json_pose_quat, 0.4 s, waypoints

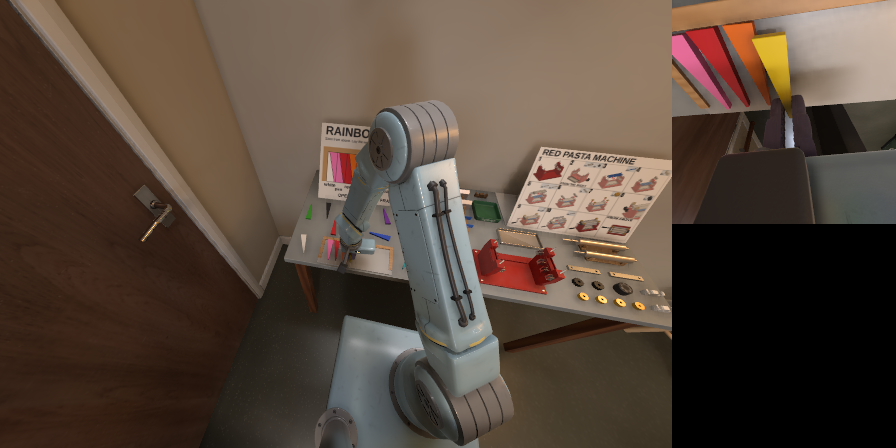R 388 236 38, 0 0 -100, 13 -99 0, 8. Camera 12 200 724, 58 13 -80, 22 -98 0
{"arm": {"position": [0.388, 0.236, 0.038], "rotation": [0.000, -0.998, -0.067, 0.000], "gripper": 0.008}}

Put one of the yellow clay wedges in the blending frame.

{"arm": {"position": [0.391, 0.236, 0.027], "rotation": [0.000, -0.998, -0.068, 0.000], "gripper": 0.000}}
